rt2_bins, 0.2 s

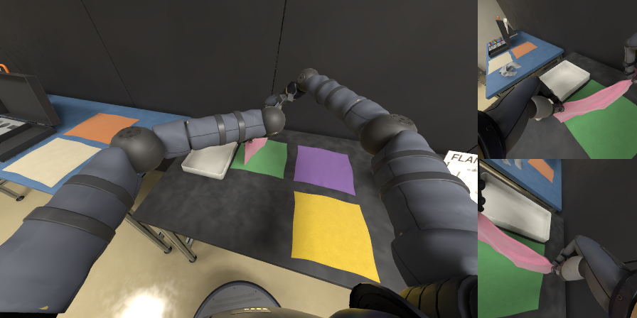R 750 -250 177, 8 -3 -100, 68 73 3, 0, tips 13 39 125, 17 51 126, 6 45 63, -10 43 56, -22 41 51. L 615 -123 176, 29 -22 -93, -68 -74 -4, 0, tips 15 -43 126, 16 -56 127, 6 -45 63, -11 -43 55, -22 -42 51. Base. Head -8 46. Camera 134 -14 578, 69 -10 -72, -14 -99 0

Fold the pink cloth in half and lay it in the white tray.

0 128 129 128 128 128 128 255 128 128 128 128 128 128 128 128 128 128 128 128 128 128 128 128 128 128 128 128 128 255 128 128 128 128 128 128 128 128 128 128 128 128 128 128 128 148 129 151 128 128
